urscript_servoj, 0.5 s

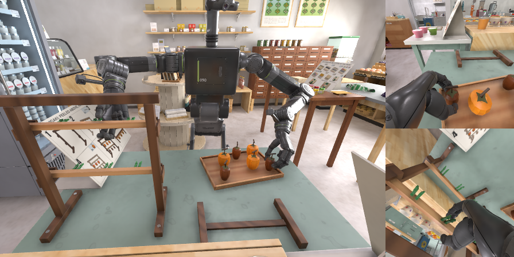R joints 94 58 -89 95 -115 45 31, 664 -290 305, 96 27 -2, -2 -3 -100, 41, tips 15 17 124, 24 74 126, 7 73 126, -10 42 60, -22 40 55. L joints 3 61 -26 122 23 -43 89, 430 256 49, 23 -52 -82, -92 -40 0, 32, tips 15 -23 124, 23 -71 125, 7 -71 125, -10 -40 63, -21 -40 56. Torso joints 265. Base. Camera 1063 -21 491, -90 -7 -43, -8 100 -1
servoj([1.6457, 1.0090, -1.5537, 1.6519, -2.0016, 0.7817, 0.5418]) # right
rq_move(146) # right
set_thumb([0.015, 0.017, 0.124]) # right
set_index([0.024, 0.074, 0.126]) # right
set_middle([0.007, 0.073, 0.126]) # right
set_ring([-0.010, 0.042, 0.060]) # right
set_little([-0.022, 0.040, 0.055]) # right
servoj([0.0482, 1.0726, -0.4456, 2.1231, 0.4022, -0.7551, 1.5510]) # left
rq_move(169) # left
set_thumb([0.015, -0.023, 0.124]) # left
set_index([0.023, -0.071, 0.125]) # left
set_middle([0.007, -0.071, 0.125]) # left
set_ring([-0.010, -0.040, 0.063]) # left
set_little([-0.021, -0.040, 0.056]) # left
set_torso([0.265])
set_base([0.000, 0.000, 0.0000])

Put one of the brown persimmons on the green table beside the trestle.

rq_move(120) # right
set_thumb([0.015, 0.014, 0.124]) # right
set_index([0.024, 0.079, 0.126]) # right
set_middle([0.007, 0.079, 0.125]) # right
set_ring([-0.010, 0.040, 0.066]) # right
set_little([-0.021, 0.039, 0.059]) # right
rq_move(210) # left
set_thumb([0.016, -0.037, 0.121]) # left
set_index([0.023, -0.063, 0.123]) # left
set_middle([0.006, -0.061, 0.122]) # left
set_ring([-0.010, -0.042, 0.057]) # left
set_little([-0.021, -0.041, 0.052]) # left
